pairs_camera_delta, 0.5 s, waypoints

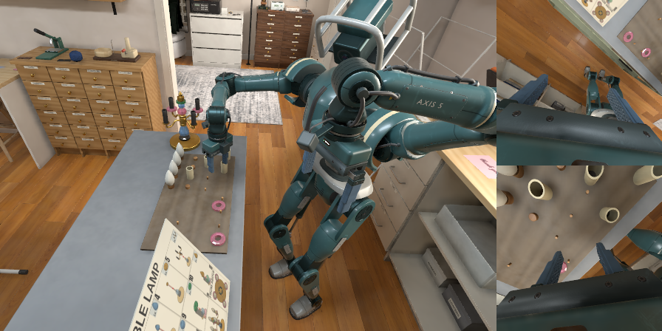R -113 -3 1051, -5 78 62, 64 -45 62, 62. L 150 39 548, -6 78 62, -40 -58 71, 110. Base. Camera 763, 5 -78 -62

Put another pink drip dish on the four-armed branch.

R: position x=+7 y=+119 z=-59 rotation rx=-1.2 ry=+13.6 rz=+11.2 | L: position x=+0 y=+0 z=+0 rotation rx=+0.1 ry=+0.0 rz=+0.0 | base forward=+0 left=+0 turn_left=+0.0
